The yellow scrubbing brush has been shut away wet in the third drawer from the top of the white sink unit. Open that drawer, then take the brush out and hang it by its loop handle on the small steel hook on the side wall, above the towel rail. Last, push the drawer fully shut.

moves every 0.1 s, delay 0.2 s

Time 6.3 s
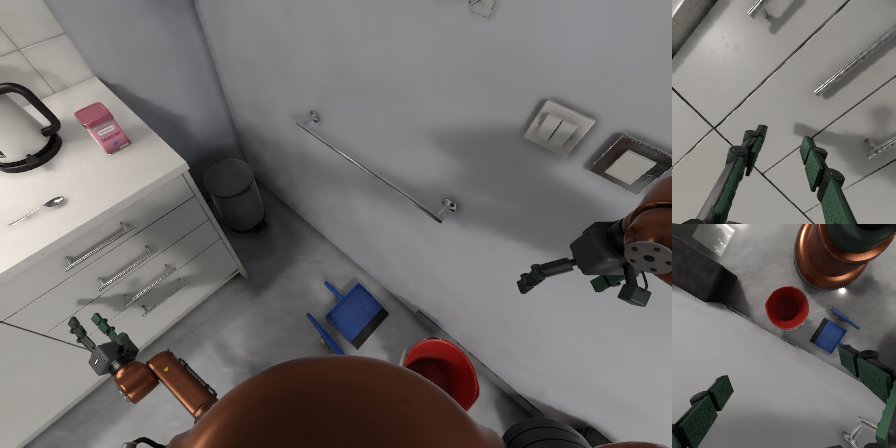C557 R614651308499600500400499498138e654590228 L318738316424502565535585539051e444710237

L520530509481527504500
L521529509481528503500
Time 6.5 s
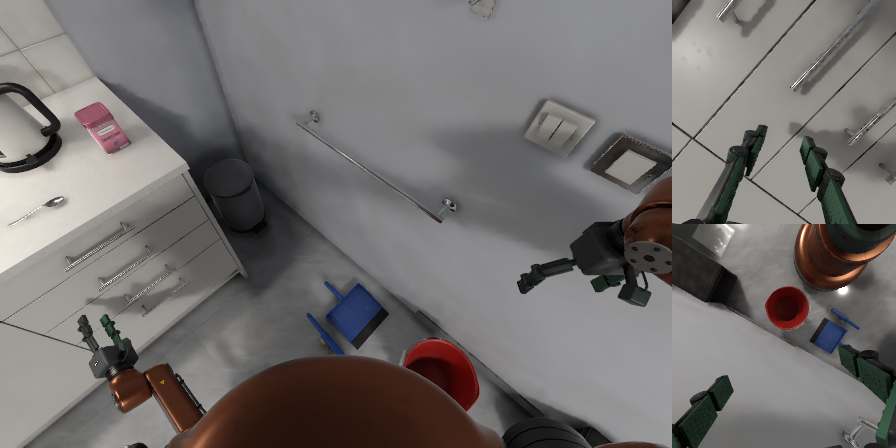C557 R614651308499600500400499498138e654590228 L321743317434507574538589525051e437710226

L522528509481527503500
L522526509481527502500
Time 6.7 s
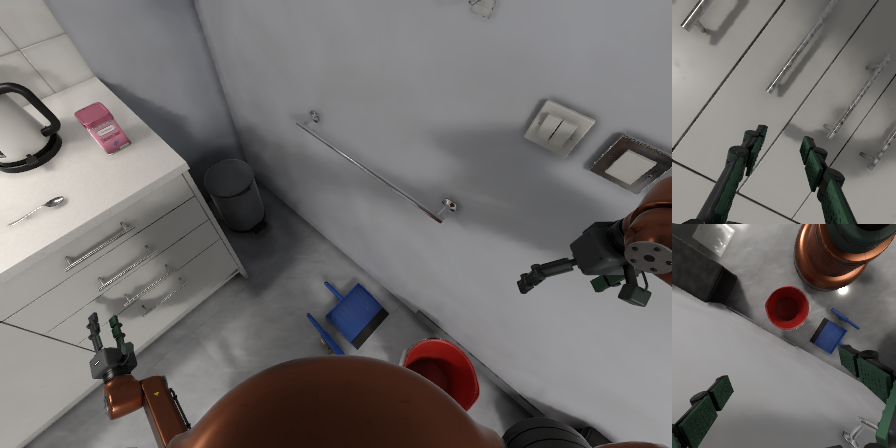C557 R614651308499600500400499498138e654590228 L324748319445514582538592510051e427709217

L521525509482525502500e429467474
L515519505487519502500e444472484
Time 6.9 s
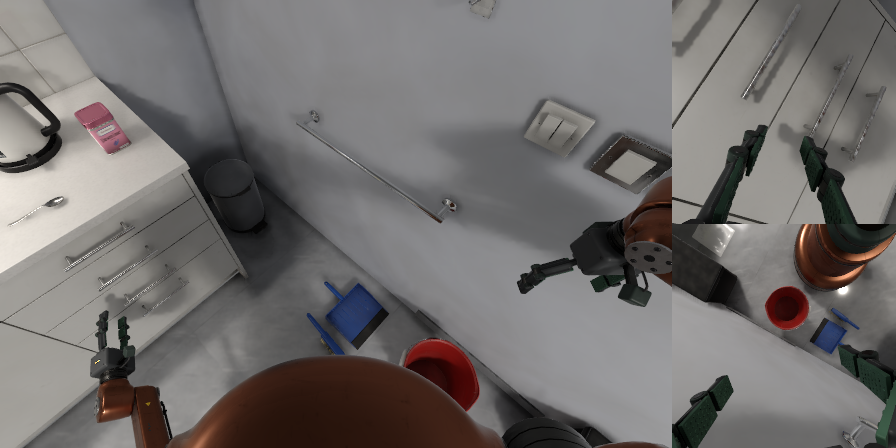C557 R614650308499600500400499498138e654590228 L328753321458522588537593494051e417705209

L508511502492511501500e466482492
Le485491497
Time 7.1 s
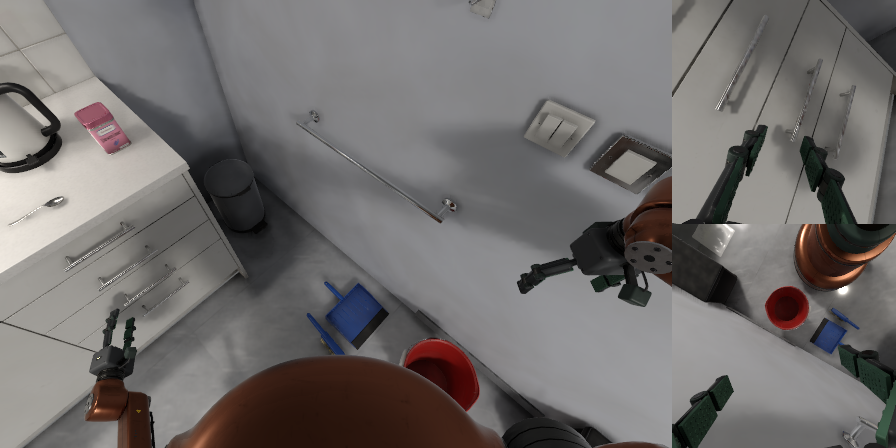C557 R614650308499600500400499498138e654590228 L332757322470531590533592479051e406701205

hold
hold
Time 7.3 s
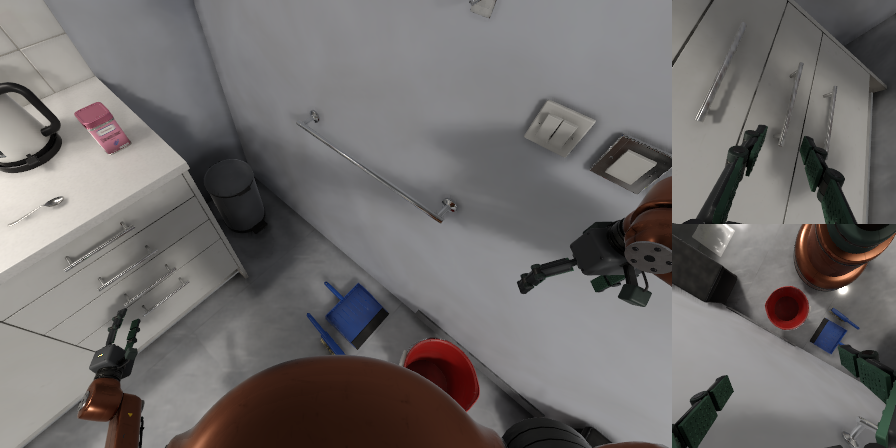C557 R614650308499600500400499498138e654590228 L334760323477536591530591471051e399697203

L499500500
L498502505500500500494
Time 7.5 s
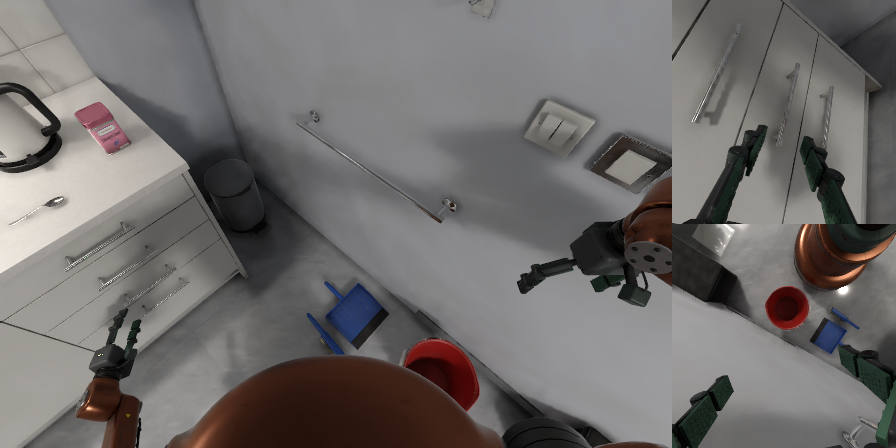C557 R614651308499600500400499498138e654590228 L334760323479537590530591470051e398696203

L496508517
L494513530500500500491
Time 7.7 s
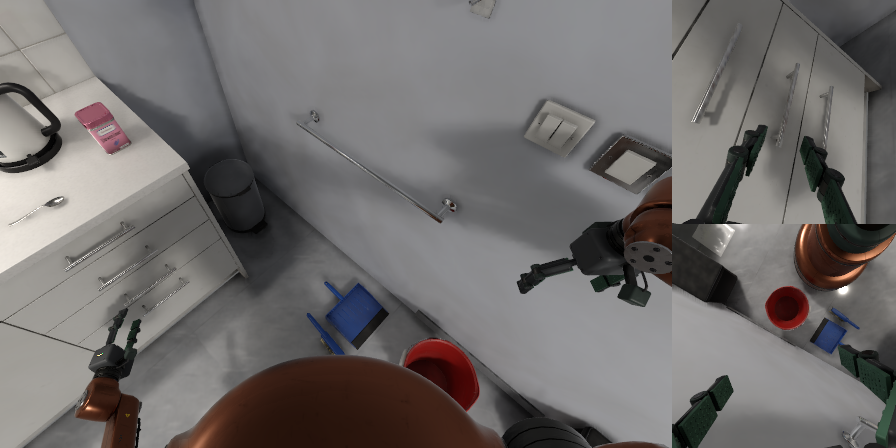C557 R614651308499600500400499498138e654590228 L334760323479537590530591470051e398696203

L493518540
L492519541500500500497
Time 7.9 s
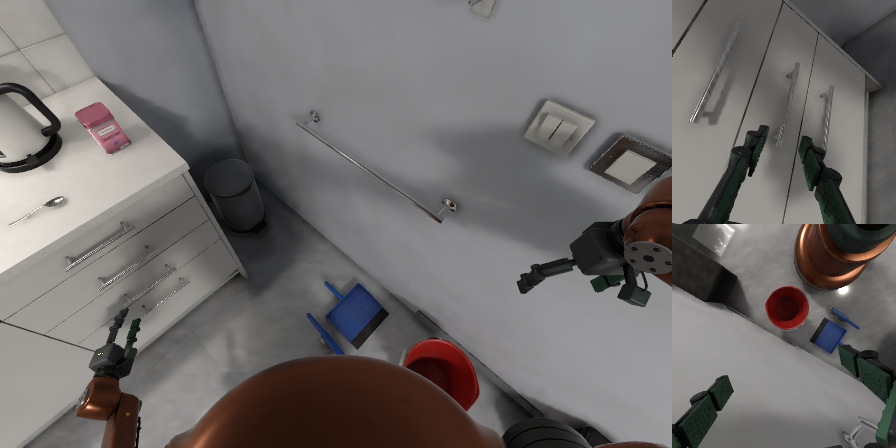C557 R614651308499600500400499498138e654590228 L333761325479537590530591470045e397697205

L493517539
L492515534
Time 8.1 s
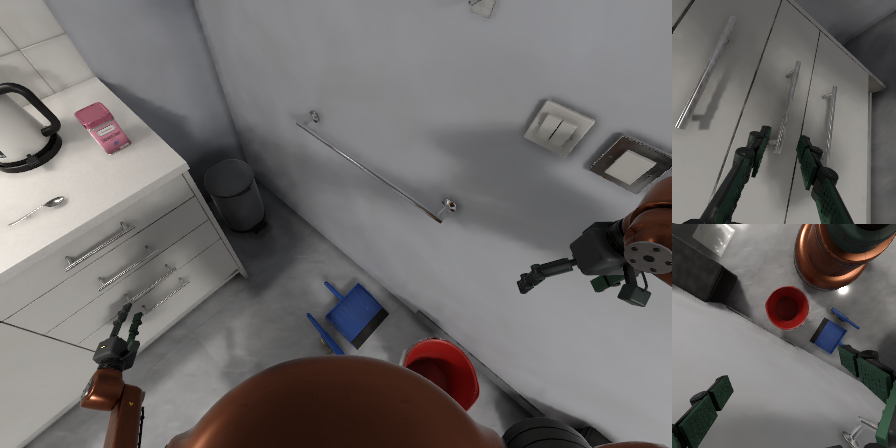C557 R614651308499600500400499498138e654590228 L332764331479537591530591470040e397698213

L493512531
L494510525
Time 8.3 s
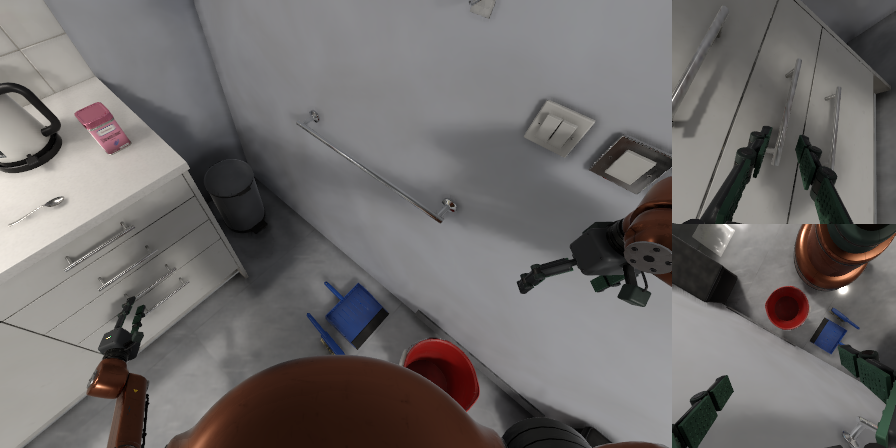C557 R614651308499600500400499498138e654590228 L331767338479536591530591471038e396699222

L496506515
L498503506499500500497
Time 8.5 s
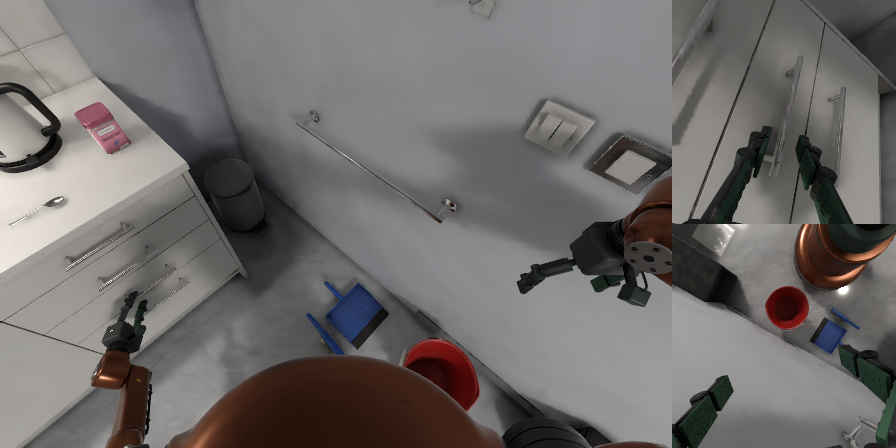C557 R614651308499600500400499498138e654590228 L329769343479536591530591471038e396699230

hold
L500500500500500500462
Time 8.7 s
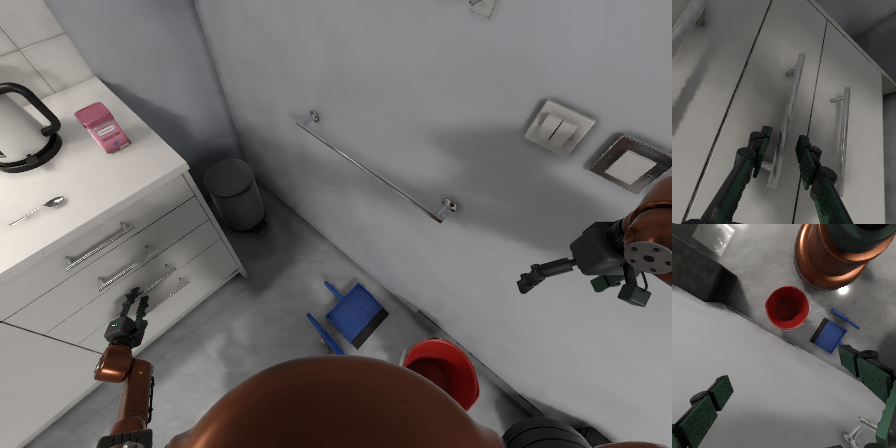C557 R614651308499600500400499498138e654590228 L329771347479536591530591471038e395699236

hold
hold
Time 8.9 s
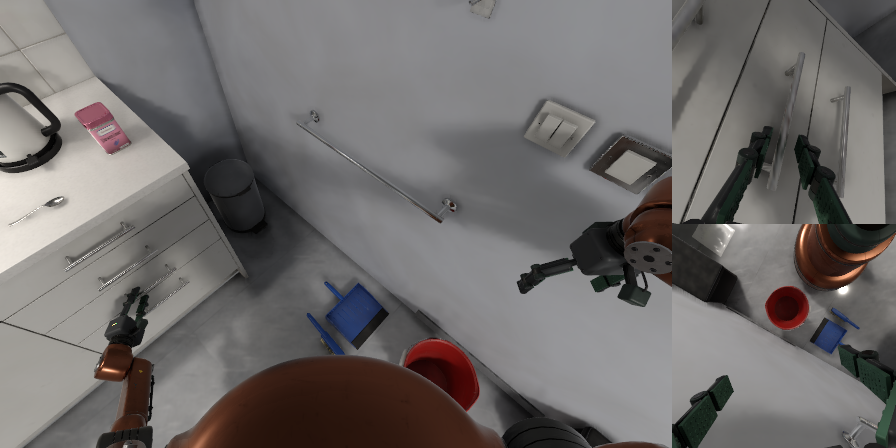C557 R614651308499600500400499498138e654590228 L328771347479537591530591470035e395698236

hold
hold
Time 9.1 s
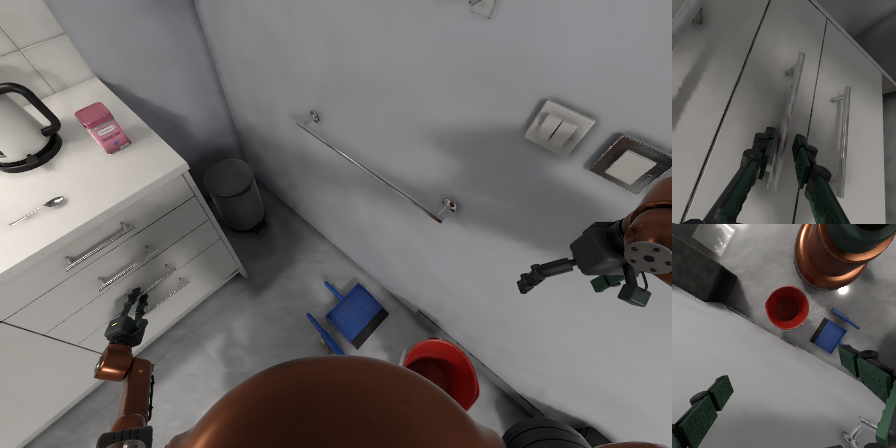C557 R614651308499600500400499498138e654590228 L328771347479537591530591470024e395698236

hold
hold
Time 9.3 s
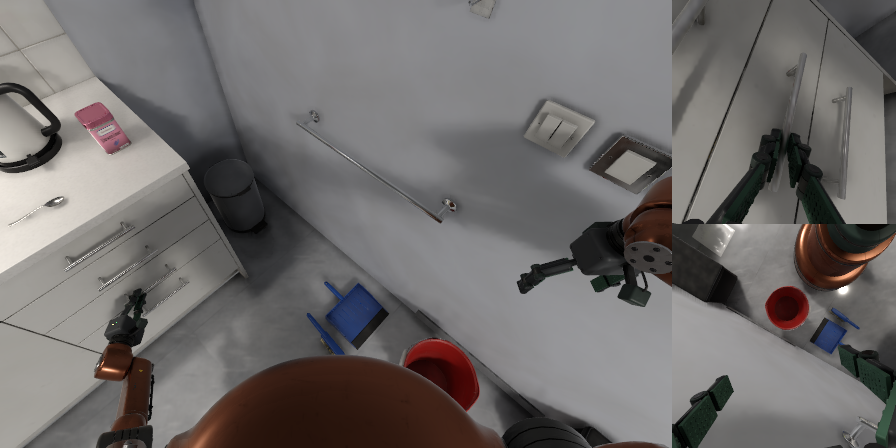C557 R614651308499600500400499498138e654590228 L328770348479536591530591471012e395698237

hold
L501502499
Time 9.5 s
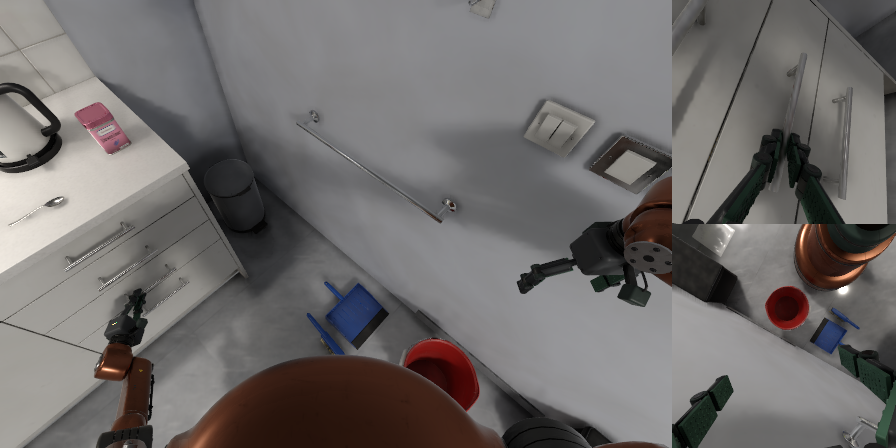C557 R614651308499600500400499498138e654590228 L328770348479536591530591471011e395698237

Le497499495
hold
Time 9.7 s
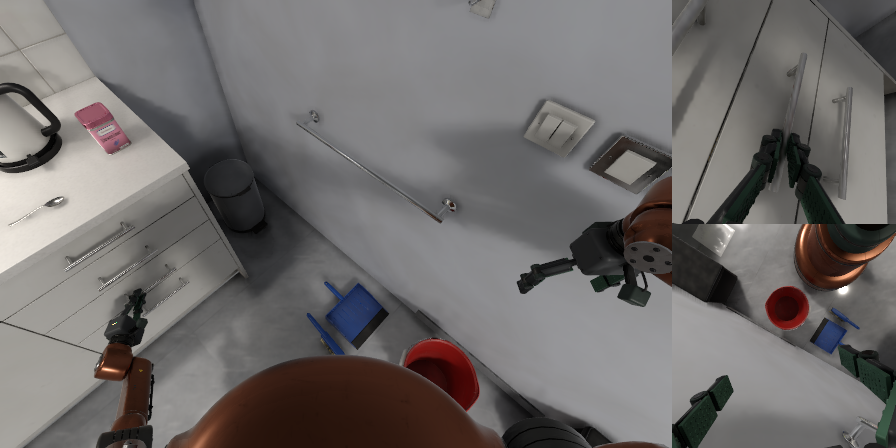C557 R614651308499600500400499498138e654590228 L328770348479536591530591471011e395698237

Le490496491
Le489494491
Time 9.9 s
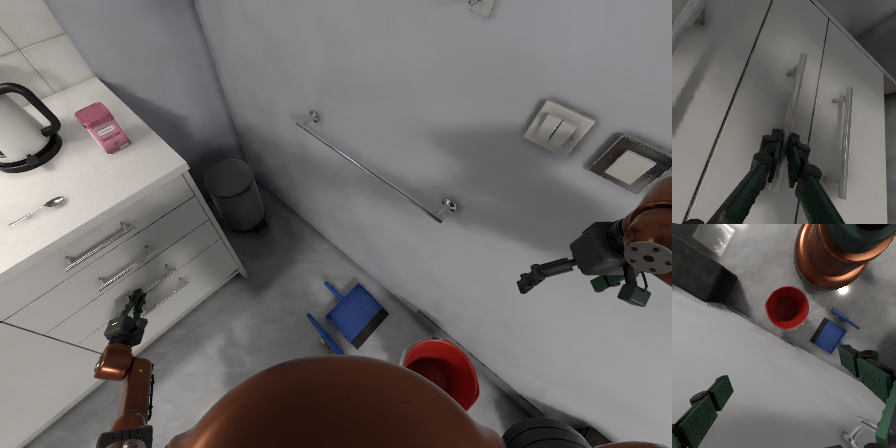C557 R614651308499600500400499498138e654590228 L328770348479536591530591471011e395698236

Le487493491
L501502499499500500500e488493492
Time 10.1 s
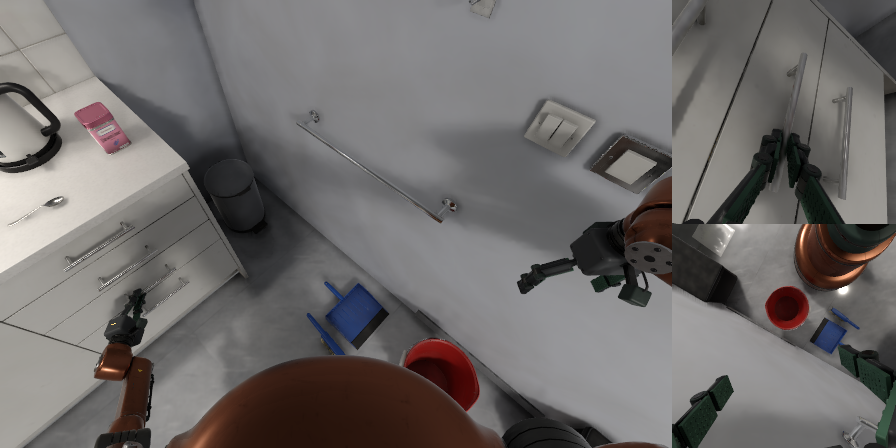C557 R614650308499600500400499498138e654590228 L328770348479536591530591471011e394698235

L502502497e490494491
L510502490e497498480
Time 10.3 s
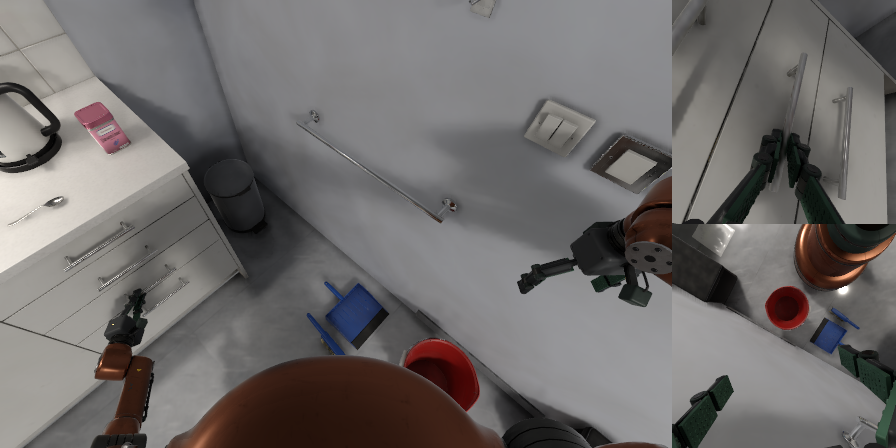C557 R614650308499600500400499498138e654590228 L328770348479536591530591471011e392697234

L520502480e507504467
L534502467
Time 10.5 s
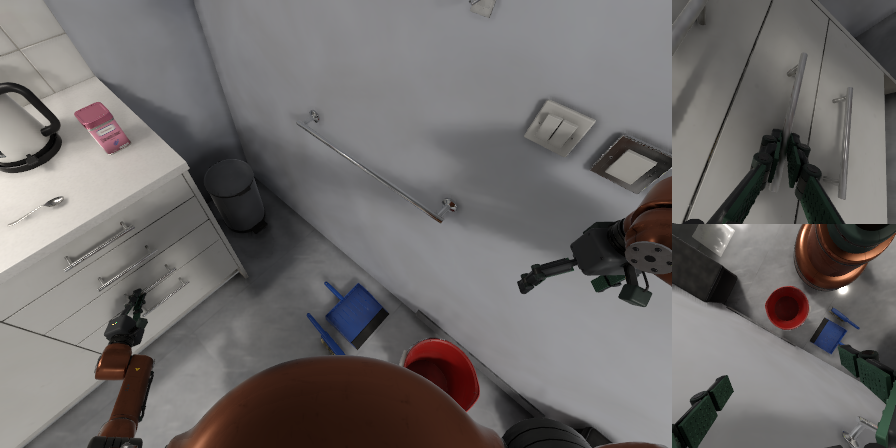C557 R614650308499600500400499498138e654590228 L328770347479536591530591471011e390696233

L545502456
L551502450
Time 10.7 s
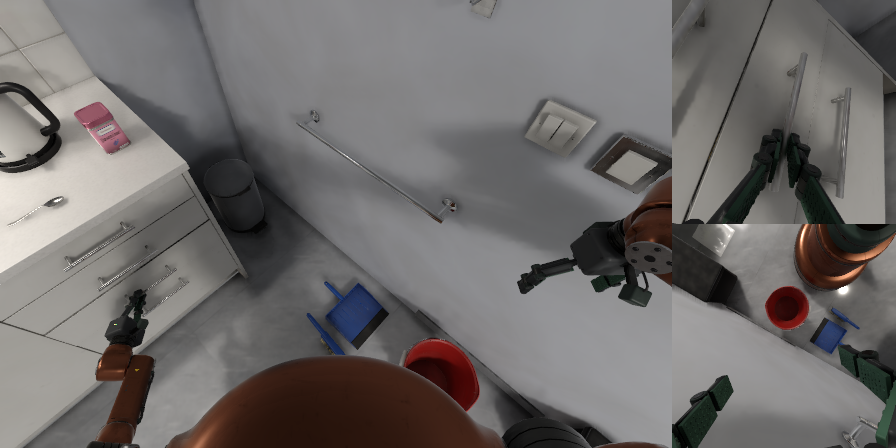C557 R614650308499600500400499498138e654590228 L330770346478536591530591471011e390696229

L551502450
L551502450
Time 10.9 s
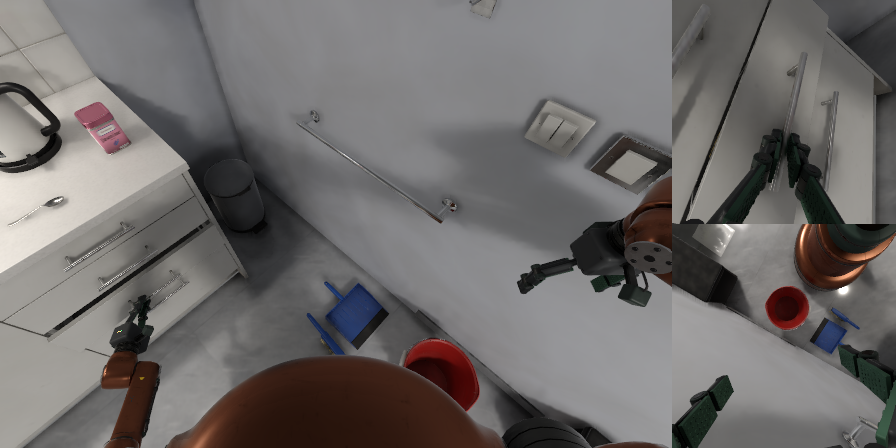C557 R614650308499600500400499498138e654590228 L336770340478537590530591471011e395698219

L551502450
L551502449
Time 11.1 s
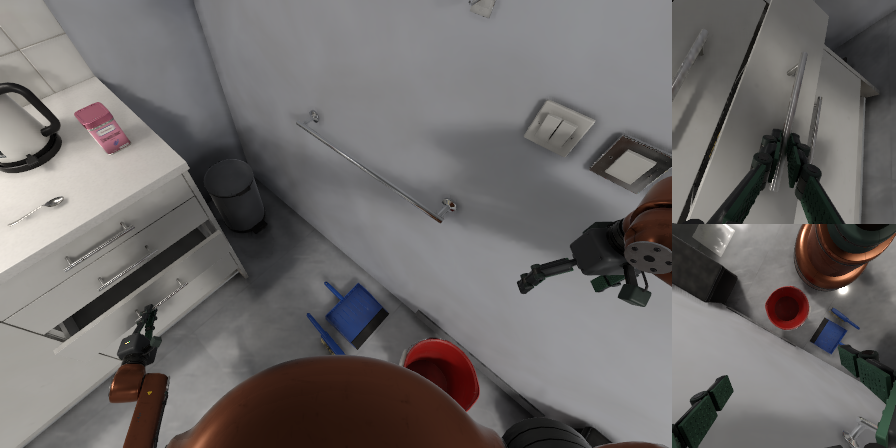C557 R614650308499600500400499498138e654590228 L345770331478537590530591471011e401700208

L551502450
L550502450
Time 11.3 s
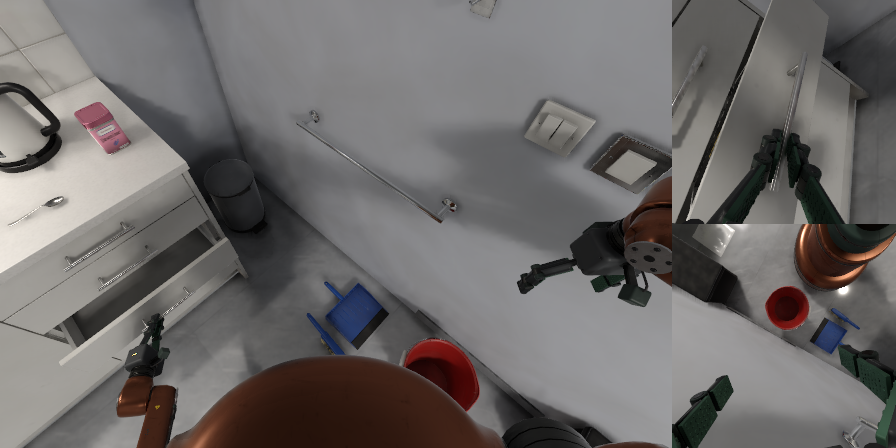C557 R614650308499600500400499498138e654590228 L353770323478537590530591471011e408700199

L550502449
L551502449
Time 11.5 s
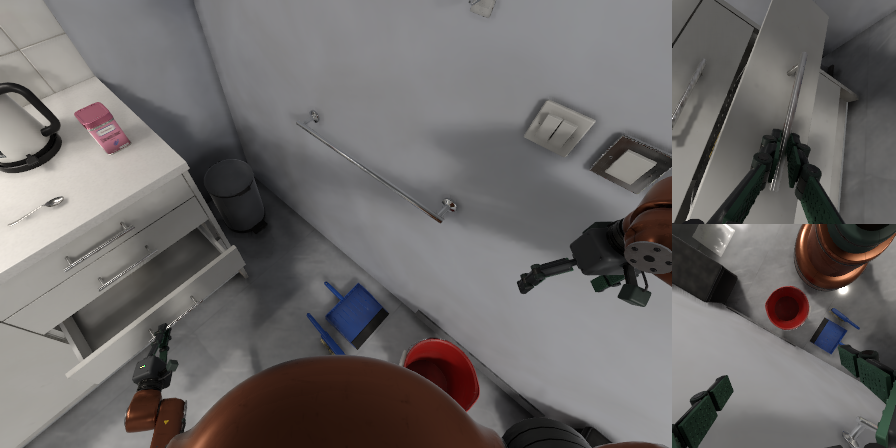C557 R614650308499600500400499498138e654590228 L362770315478537590530591471011e416699191

L551502449
L550502449e544481463
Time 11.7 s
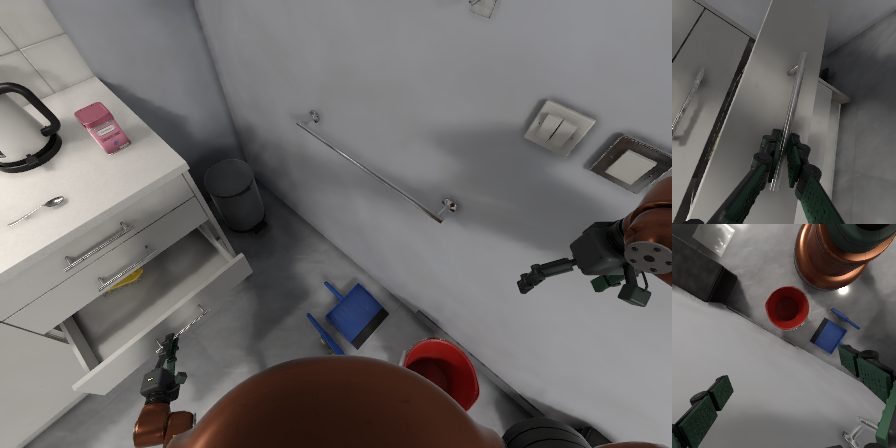C557 R614650308499600500400499498138e654590228 L370770307478536590530591471011e423698184

L550502449e544479466
L550502449e543477468
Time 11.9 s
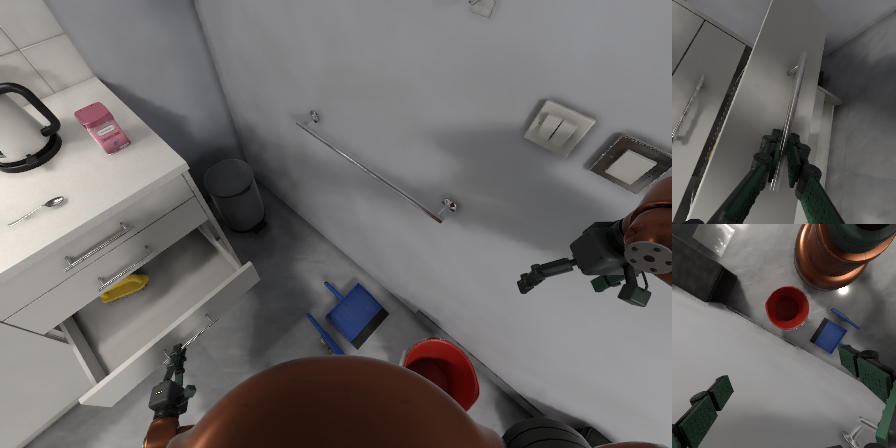C557 R614650308499600500400499498138e654590228 L378770299478536591530591471011e430695177

L550502449e541475470
L549501450e539474473
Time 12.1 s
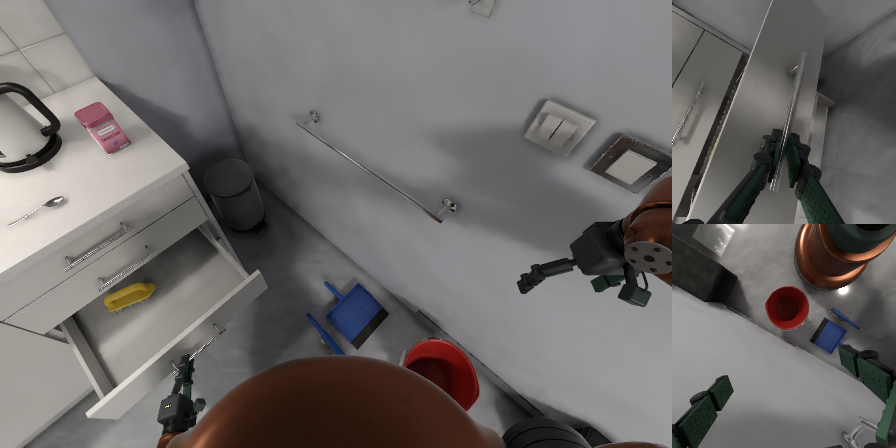C557 R614650308499600500400499498138e654590228 L387770290478536591530591471011e438692171

L546501452
L540501459
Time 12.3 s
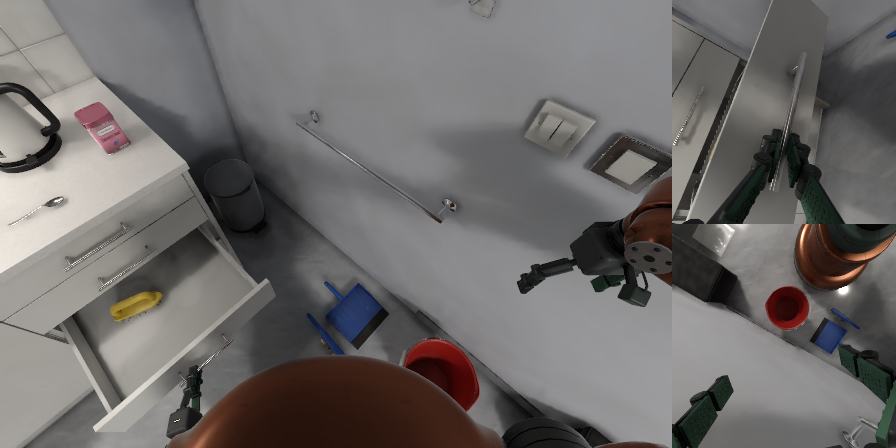C557 R614650308499600500400499498138e654590228 L395770282478536591530591471011e445688166

L531501467
L519501479
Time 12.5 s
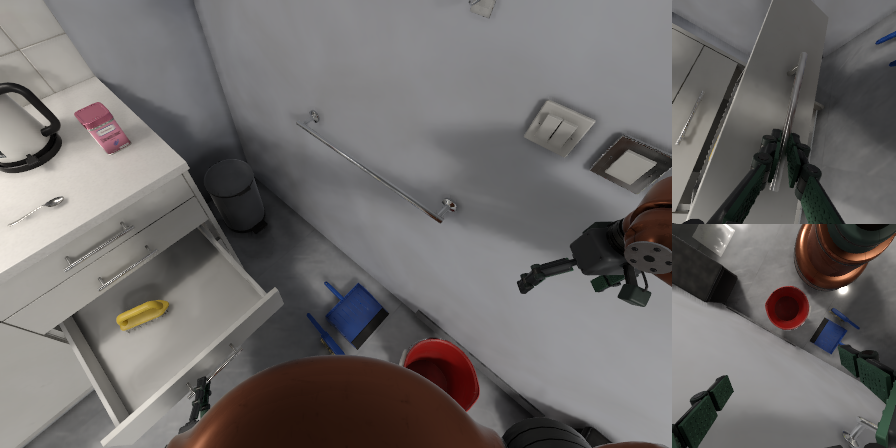C557 R614651308499600500400499498138e654590228 L403770274478536591530591471011e452684162

hold
L502501495
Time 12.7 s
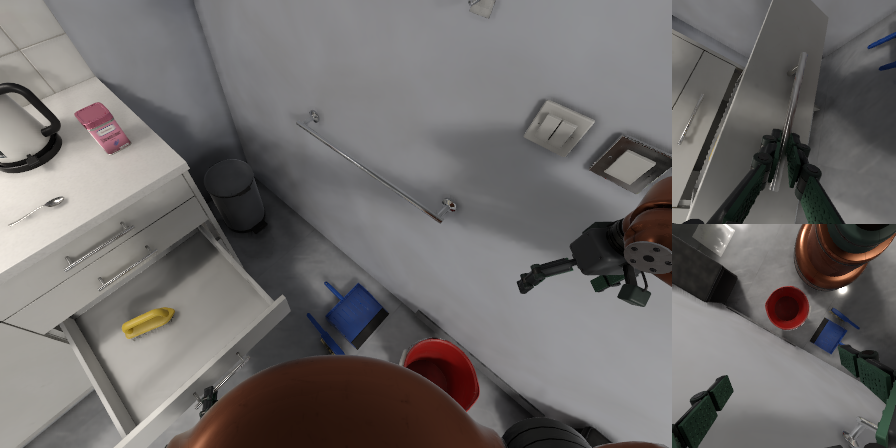C557 R614651308499600500400499498138e654590228 L409770269478536591530591471011e456681160

hold
hold
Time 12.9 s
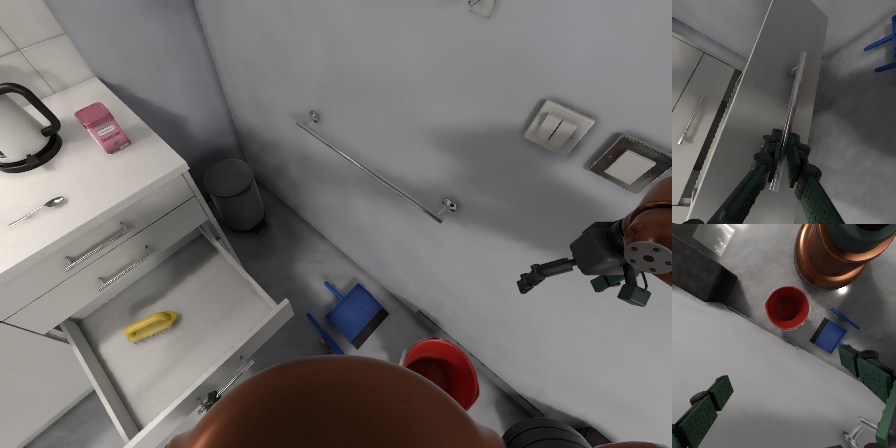C557 R614651308499600500400499498138e654590228 L411770267478536591530591471011e458680159

L500501497499500499525
hold
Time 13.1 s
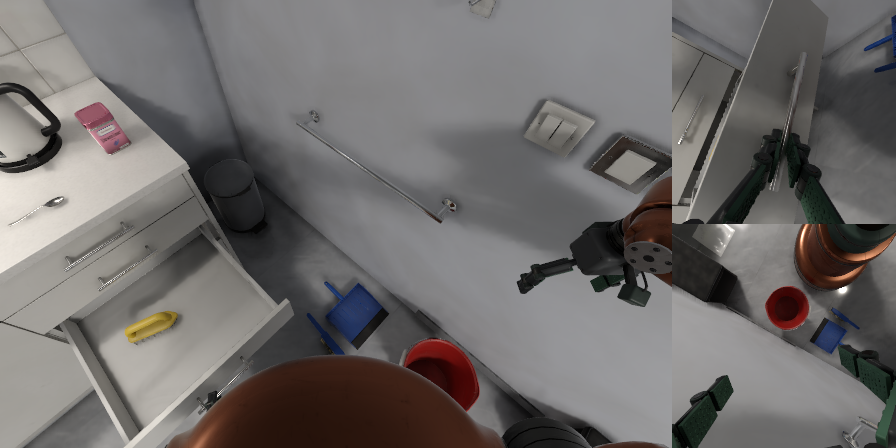C557 R614651308499600500400499498138e654590228 L412770266478536591530591471011e458680159

hold
hold
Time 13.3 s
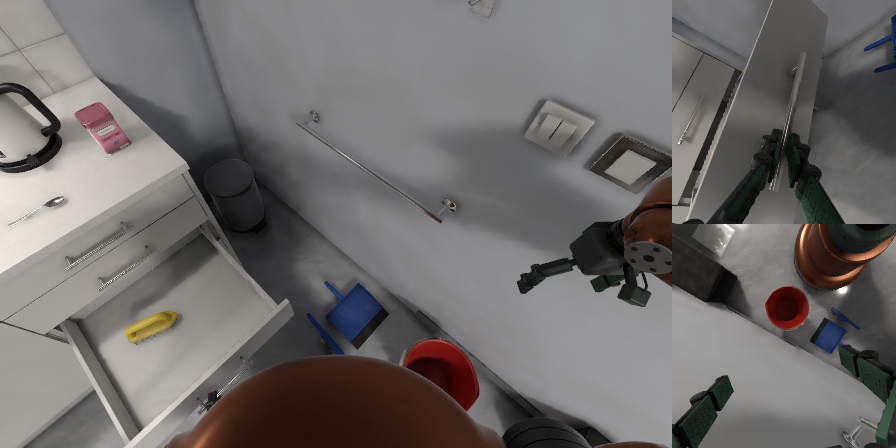C557 R614651308499600500400499498138e654590228 L412771266478536591530591471013e458680159

hold
hold
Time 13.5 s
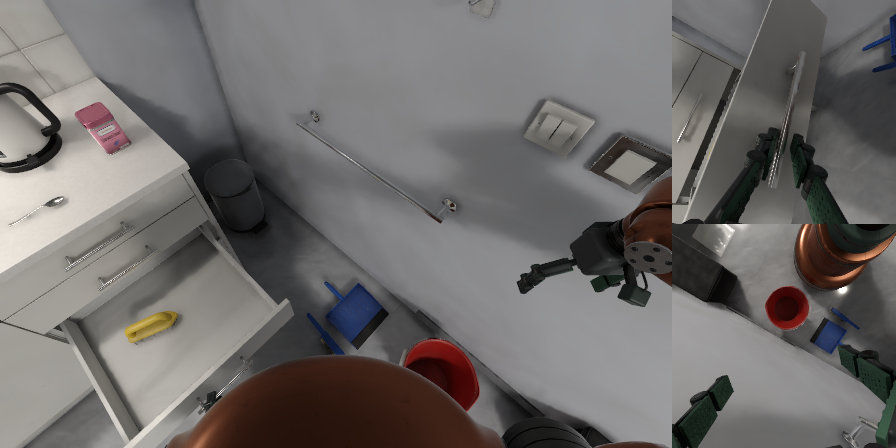C557 R614651308499600500400499498138e654590228 L412771266479537590530590470026e458679159

L501497493
L504492481
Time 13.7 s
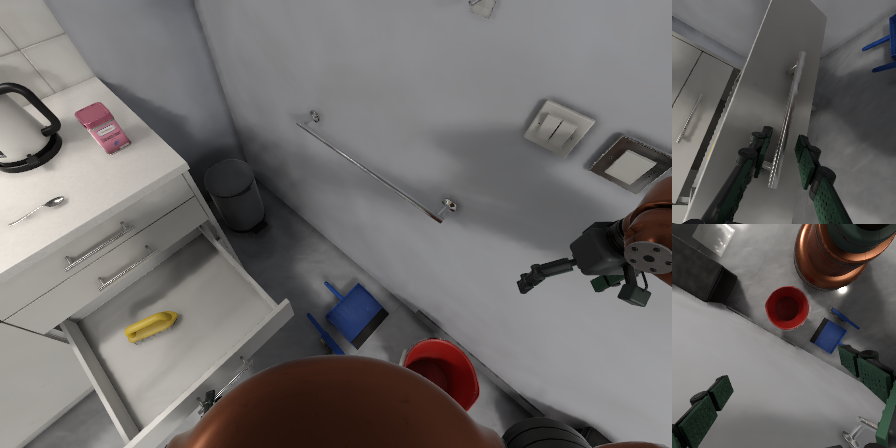C557 R614651308499600500400499498138e654590228 L412771266479537590531590470036e458679158

L507483473501503498500
L509472473502506495500
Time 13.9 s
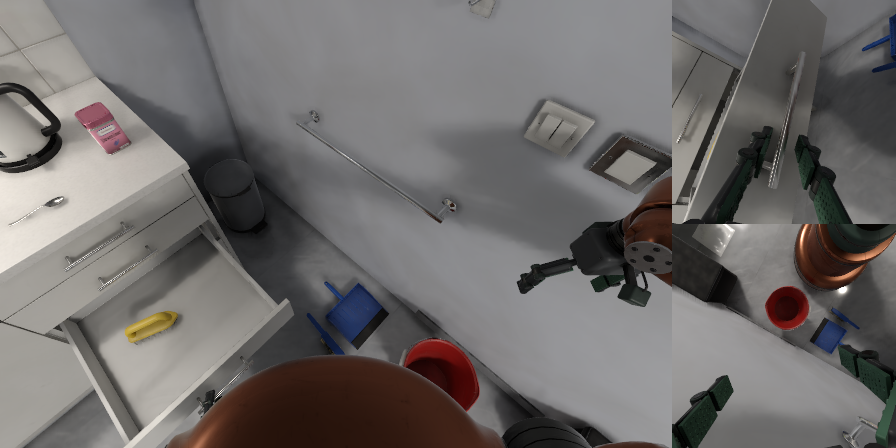C557 R614651308499600500400499498138e654590228 L412771265479537590530590470036e458679158

L509462483504511491504
L508456496505514487500
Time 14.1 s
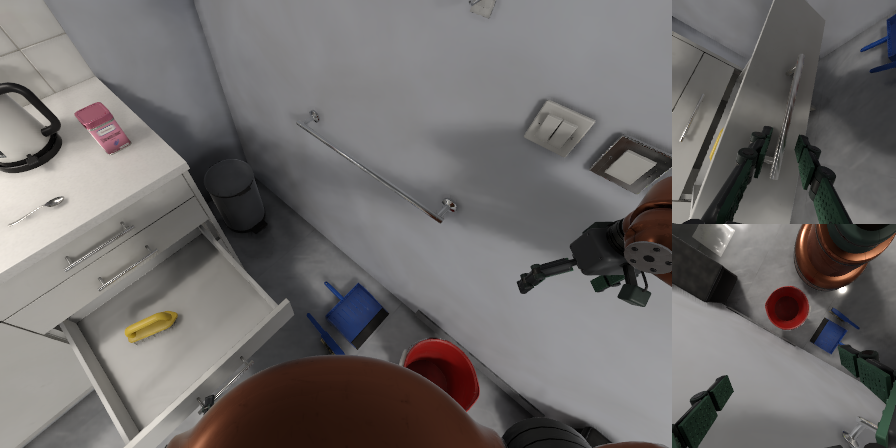C557 R614651308499600500400499498138e654590228 L413768261479537591531590470036e458676155

L504455507505517485508
L499454515505517484500
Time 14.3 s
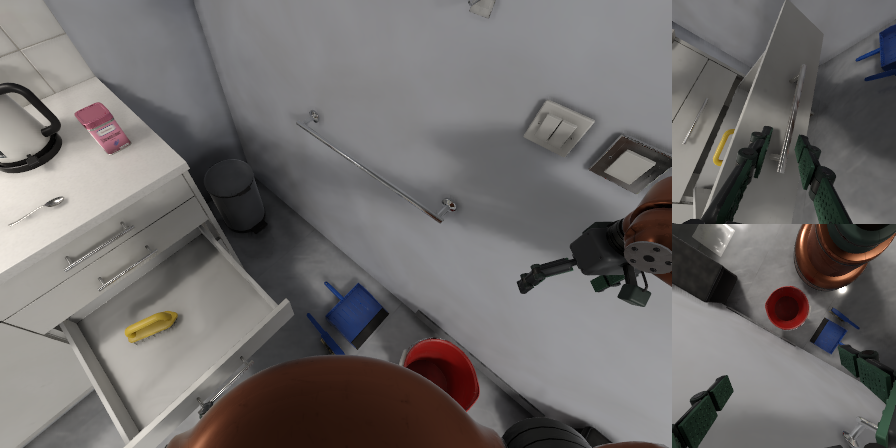C557 R614651308499600500400499498138e654590228 L414762257485536592533589470036e453670149

L494459517504516486500
L490466517503513489500
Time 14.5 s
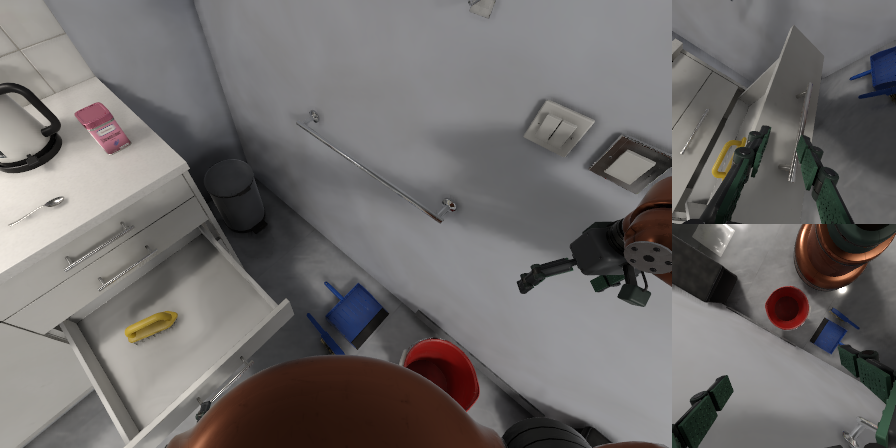C557 R614651308499600500400499498138e654590228 L415755258497535594538587469044e442664145

L482473518502511492506
L471475524501510494500
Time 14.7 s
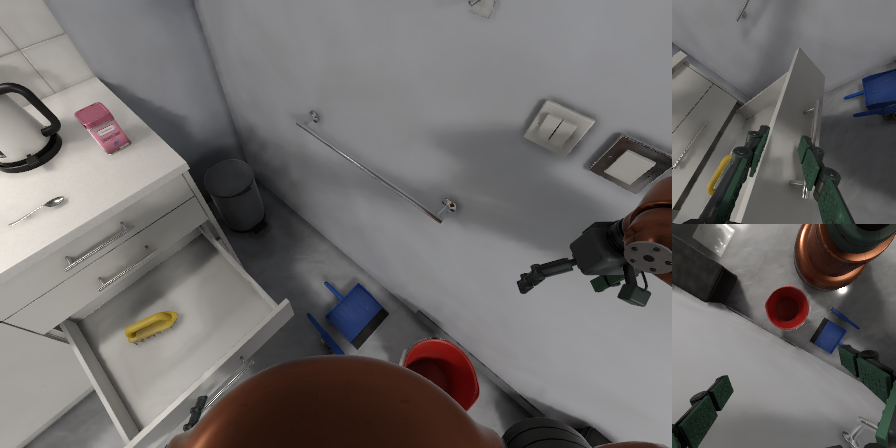C557 R614651308499600500400499498138e654590228 L415747261509532594543584467044e428660143

L458478529500508496506
L448484533498506499500
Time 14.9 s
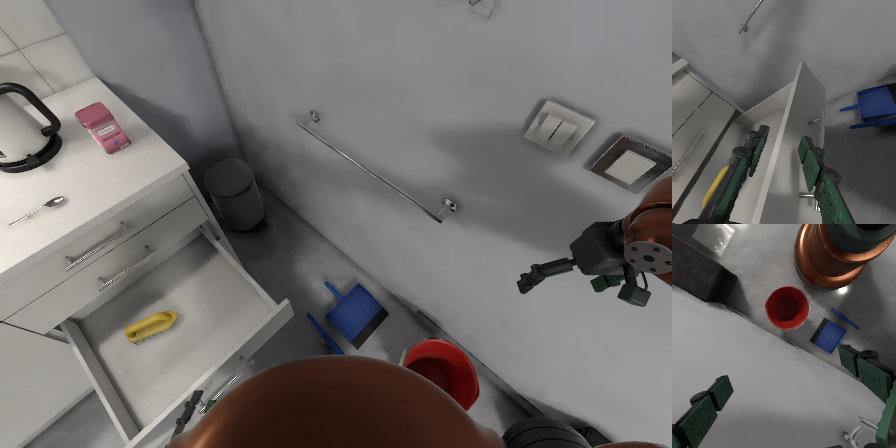C557 R614651308499600500400499498138e654590228 L412742264517530594545582465048e417657144

L442491533496503502500
L439498533495501504500e455498528
